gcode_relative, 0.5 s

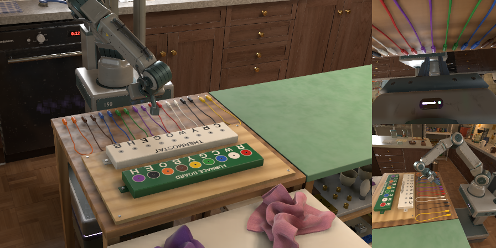R 435 -33 54, -71 -3 -70, 4 -100 0, 22. Base. Camera 1795 -504 770, -79 38 -49, 41 91 5

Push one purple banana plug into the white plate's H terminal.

G91 G1 X-16.1 Y-1.3 Z-29.9 A-0.5 B8.6 C0.3 S21.6
